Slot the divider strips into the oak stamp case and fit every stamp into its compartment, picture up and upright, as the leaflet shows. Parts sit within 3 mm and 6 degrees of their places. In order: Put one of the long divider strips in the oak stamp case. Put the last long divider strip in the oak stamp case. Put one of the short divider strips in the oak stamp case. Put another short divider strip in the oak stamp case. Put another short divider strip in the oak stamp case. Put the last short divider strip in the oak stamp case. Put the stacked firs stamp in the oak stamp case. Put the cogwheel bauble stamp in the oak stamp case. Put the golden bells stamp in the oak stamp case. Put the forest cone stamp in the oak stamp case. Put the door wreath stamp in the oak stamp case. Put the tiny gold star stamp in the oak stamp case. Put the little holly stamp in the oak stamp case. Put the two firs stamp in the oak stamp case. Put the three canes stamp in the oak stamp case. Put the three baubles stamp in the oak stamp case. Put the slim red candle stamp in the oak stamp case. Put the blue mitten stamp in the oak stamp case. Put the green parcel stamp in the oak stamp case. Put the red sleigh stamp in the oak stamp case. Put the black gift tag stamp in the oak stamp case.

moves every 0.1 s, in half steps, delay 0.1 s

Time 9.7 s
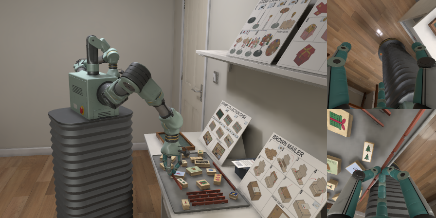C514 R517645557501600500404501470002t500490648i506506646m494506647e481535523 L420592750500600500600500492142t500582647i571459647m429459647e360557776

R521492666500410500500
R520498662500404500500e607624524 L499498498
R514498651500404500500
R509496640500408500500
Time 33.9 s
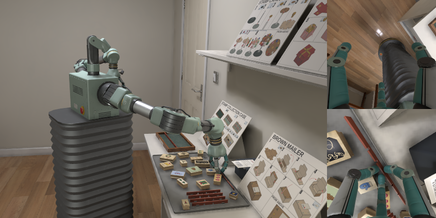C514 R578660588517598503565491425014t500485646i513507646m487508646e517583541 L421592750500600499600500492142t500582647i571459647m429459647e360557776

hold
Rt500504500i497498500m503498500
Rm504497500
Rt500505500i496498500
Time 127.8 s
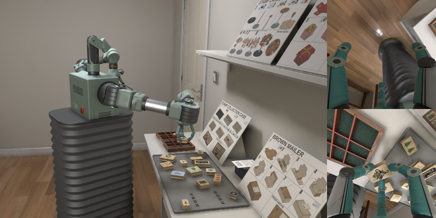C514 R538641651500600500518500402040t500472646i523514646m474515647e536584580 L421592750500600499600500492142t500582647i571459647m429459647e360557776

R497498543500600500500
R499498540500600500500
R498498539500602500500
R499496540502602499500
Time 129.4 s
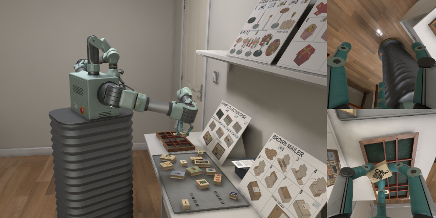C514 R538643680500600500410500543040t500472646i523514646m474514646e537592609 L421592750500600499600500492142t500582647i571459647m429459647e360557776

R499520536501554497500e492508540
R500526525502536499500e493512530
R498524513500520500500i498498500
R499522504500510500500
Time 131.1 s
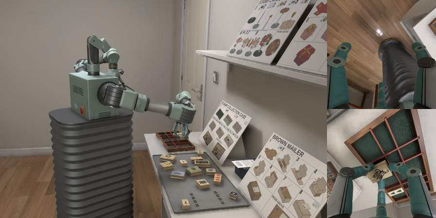C514 R538650686500600500428500570040t500472646i523513646m474514646e535595616 L421593750500600499600500492142t500582647i571459647m429459647e360558776

hold
R499498498
R499502496
R499508496
R499512496502498499500
R499512496501498497500
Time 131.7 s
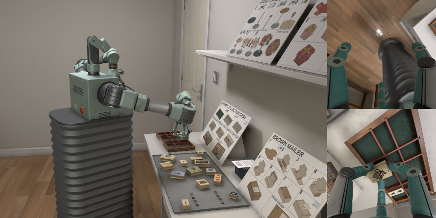C514 R538650686500600500428500570040t500472646i523513646m474514646e535595616 L421593750500600499600500492142t500582647i571459647m429459647e360558776

R499512496
R499512496
R499512496
R499510498
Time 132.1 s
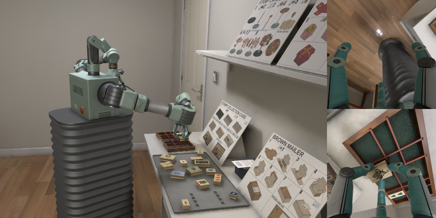C514 R538653686501600500428501569040t500472646i523513646m474514646e535596615 L421592750500600499600500492142t500582647i571459647m429459647e360558776

R499510498
R499510498
R499510498
R499508498
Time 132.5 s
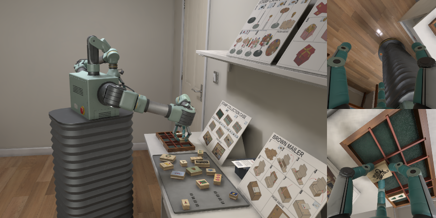C514 R538655686501600500428501569040t500472646i523513646m474514646e534598615 L421593750500600499600500492142t500582647i571459647m429459647e360558776

R499506498
hold
hold
R499500496i498498499
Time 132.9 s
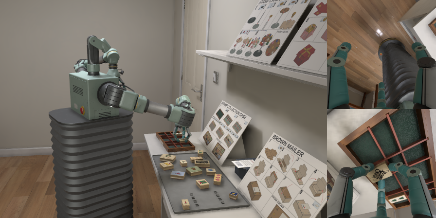C514 R538656686501600500428501569040t500472646i523513646m475514646e534599615 L421593750500600499600500492142t500582647i571459647m429459647e360558776

Rt500503499i499499499m503497499
Rt500499500i500501500m500500501
Rt500498500i501501500m499501500
Rt500497500i503502500m497501500
R501496496t500497500i504502500m496502500
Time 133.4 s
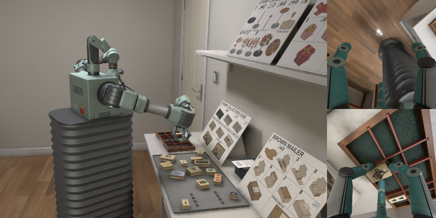C514 R538656686501600500428501569043t500470647i524514646m474515646e534599615 L420592750500600499600500492142t500582647i571459647m429459647e360558776

R501494497t500495500i506503500m494503500
R501492497m494504501
Rm497502500
Rm500501500
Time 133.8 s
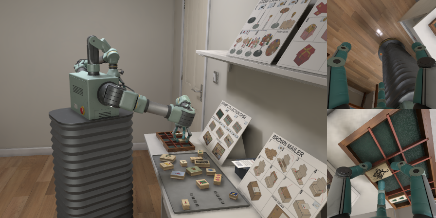C514 R538656686501600500428501569054t500465647i529517646m469518646e534598615 L421593750500600499600500492142t500582647i571459647m429459647e360558776

Rm501499500
hold
hold
R499482498
R499462496
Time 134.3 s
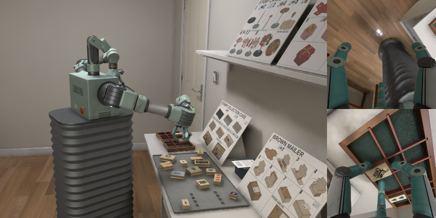C514 R538655686501600500428501569055t500464647i530517646m469518646e534598615 L421592750500600499600500492142t500582647i571459647m429459647e360558776

R498430494
R498402488
R498374467500498500500
R498362442
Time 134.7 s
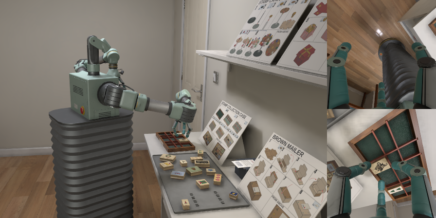C514 R538645685501600500428501569055t500464647i530517646m469517646e536593615 L421593750500600499600500492142t500582647i571459647m429459647e360558776

R497378402501494502500
R495408369501494502500
R494446342499490503500
R493472327499488503500
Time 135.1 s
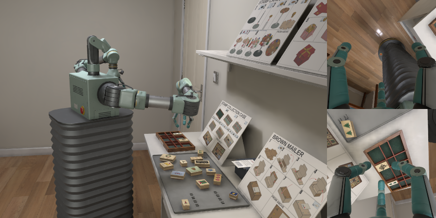C514 R537627670501600501426501567055t500464647i530517646m469517646e539581603 L420593750500600499600500492142t500582647i571459647m429459647e360558776

R494490323499488503500
R493496321499488503500
R493498321498486501500
R492498324498486501500
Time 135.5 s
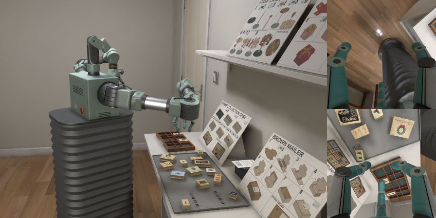C514 R537625643501600501421500562055t500464647i530517646m469517646e536578577 L421592750500600499600500492142t500582647i571459647m429459647e360558776

R493498332498488501500
R493498344498490501500
R493498365498492501500
R495498388
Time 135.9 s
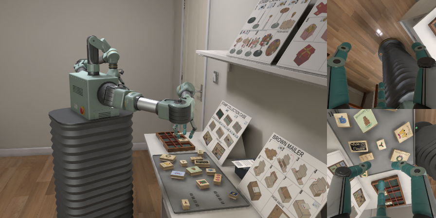C514 R536625616501600500417500557055t500464647i530517646m469517646e524575550 L421592750500600499600500492142t500582647i571459647m429459647e360558776

R495498415
R497496440500498500500
R497496465
hold
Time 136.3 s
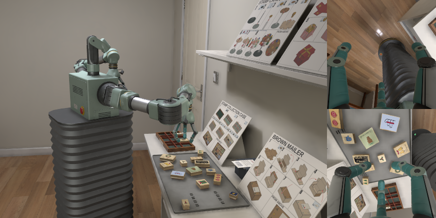C514 R535625603500600500416500555055t500464647i530517646m469517646e514572537 L421592750500600499600500492142t500582647i571459647m429459647e360558776

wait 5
R498498501
hold
hold
B500504500
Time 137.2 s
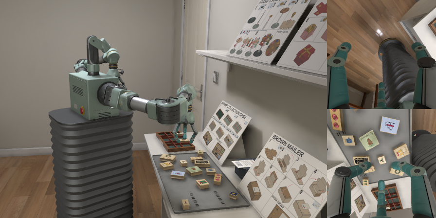C514 R535625602500600500416500555055t500464647i530517646m469517646e512572535 L421592750500600499600500492142t500582647i571459647m429459647e360558776

B499517500
B499533500
B499544501
B499546501
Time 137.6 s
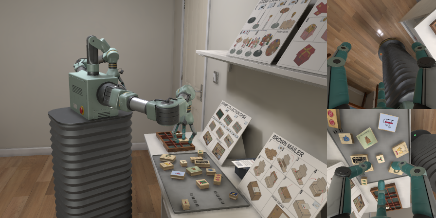C514 R533626605500600501416499555055t500464647i530517646m469517646e508572541 L418592753500600500600500492142t500582647i571459647m429459647e356558781

B498539501
R502502493 B499523500
hold
hold
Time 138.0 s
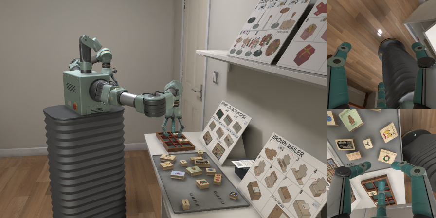C514 R520623622501600499416502554055t500464647i530517646m469517646e499572553 L405593770501600498600499493142t500582647i571459647m429459647e346558793

hold
hold
hold
hold
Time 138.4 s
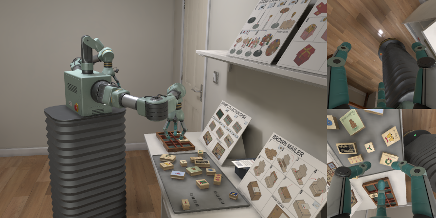C514 R523626617500600500416500555055t500464647i530517646m469517646e499572552 L409592765500600500600500492142t500582647i571459647m429459647e347558793

hold
hold
hold
hold
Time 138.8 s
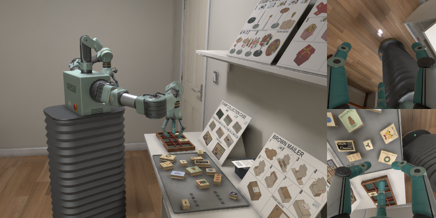C514 R521625620501600500416501554055t500464647i530517646m469517646e499572553 L407593768500600499600499493142t500582647i571459647m429459647e346558793

hold
hold
R496496499t500499500i501501500m499501500
R492498490t500493500i507504500m494504500
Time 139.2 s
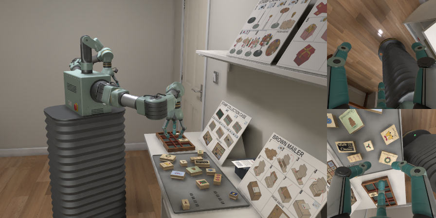C514 R522625619500600500416500554055t500464647i530517646m469517646e499572553 L407592767500600499600500493142t500582647i571459647m429459647e346558793

R487502475
R478512453
R470526434
R465552421
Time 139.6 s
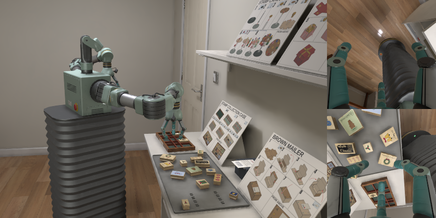C514 R521626616500600500416500554068t500458647i536521646m464521646e496571550 L407592767500600499600500493142t500582647i571459647m429459647e346558793

R463576420
R469594430
R474600447
R484592465
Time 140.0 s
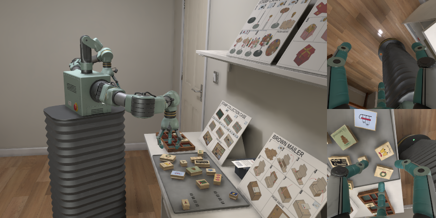C514 R515636604500600500416500554069t500458647i537521646m463521646e485567541 L407592767500600499600500493142t500582647i571459647m429459647e346558793

R489580478
R494562487
R496544493
R497524497
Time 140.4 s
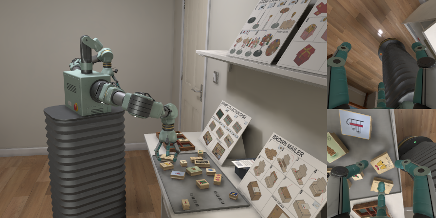C514 R513650600500600500416500554069t500458647i537521646m463521646e483567540 L407592767500600499600500493142t500582647i571459647m429459647e346558793

R497510499
hold
hold
R498498501
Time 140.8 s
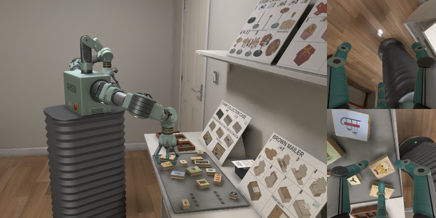C514 R513653599500600500416500554069t500458647i537521646m463521646e484568541 L407592767500600499600500493142t500582647i571459647m429459647e346558793

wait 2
R498502501
R497508503
R497514503
R497516503
R498516501
